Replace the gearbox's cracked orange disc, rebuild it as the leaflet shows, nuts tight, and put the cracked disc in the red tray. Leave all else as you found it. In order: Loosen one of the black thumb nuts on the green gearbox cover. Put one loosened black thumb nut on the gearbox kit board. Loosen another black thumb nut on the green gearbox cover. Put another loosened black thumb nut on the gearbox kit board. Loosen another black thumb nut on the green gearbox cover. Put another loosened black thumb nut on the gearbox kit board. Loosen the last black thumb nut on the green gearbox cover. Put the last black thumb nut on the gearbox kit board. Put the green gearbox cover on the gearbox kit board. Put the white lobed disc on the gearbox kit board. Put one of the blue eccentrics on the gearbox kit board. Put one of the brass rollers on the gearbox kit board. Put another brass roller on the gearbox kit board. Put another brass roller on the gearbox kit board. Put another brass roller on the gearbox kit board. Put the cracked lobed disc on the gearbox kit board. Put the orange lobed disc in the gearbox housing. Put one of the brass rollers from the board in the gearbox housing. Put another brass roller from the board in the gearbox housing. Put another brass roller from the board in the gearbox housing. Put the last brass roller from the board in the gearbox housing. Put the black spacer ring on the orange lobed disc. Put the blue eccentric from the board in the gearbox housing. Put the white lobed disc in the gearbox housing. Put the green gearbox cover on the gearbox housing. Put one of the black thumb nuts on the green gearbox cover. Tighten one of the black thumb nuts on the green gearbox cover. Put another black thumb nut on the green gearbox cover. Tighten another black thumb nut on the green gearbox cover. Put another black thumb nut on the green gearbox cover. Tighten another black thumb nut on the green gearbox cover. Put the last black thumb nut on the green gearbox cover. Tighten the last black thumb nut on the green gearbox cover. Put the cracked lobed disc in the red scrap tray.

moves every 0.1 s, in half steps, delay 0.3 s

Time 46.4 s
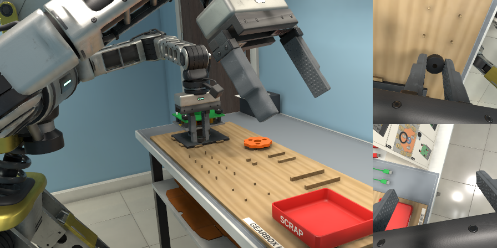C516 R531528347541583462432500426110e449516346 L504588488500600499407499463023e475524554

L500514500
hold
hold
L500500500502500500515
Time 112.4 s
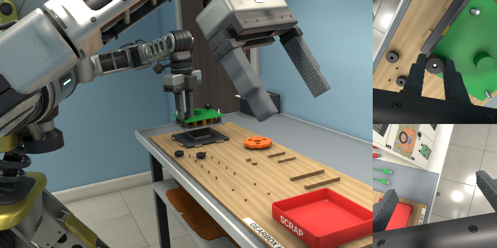C516 R531528347541583462432500427110e449516345 L495573518500600500573500569025e457531578

L500500500500394500500
L500500500500390500500
L500500500500388500500e498494502
L500500500500388500500
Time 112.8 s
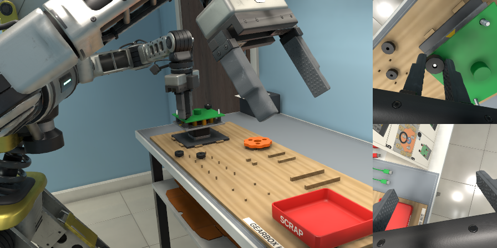C516 R531528347541583462432500427110e449516345 L495573518500600500529500596025e457531578

L500500500500388500500
L500500500500388500500e498494502
L500500500500388500500
L500500500500388500500
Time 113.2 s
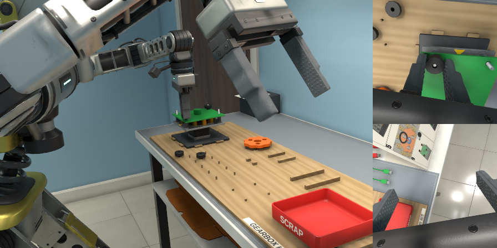C516 R531528347541583462432500426110e449516345 L495573518500600500449500586025e457530578

L500500500500390500500
L500500500500390500500e500490498
L500500502500388500500
L500500502500388500500
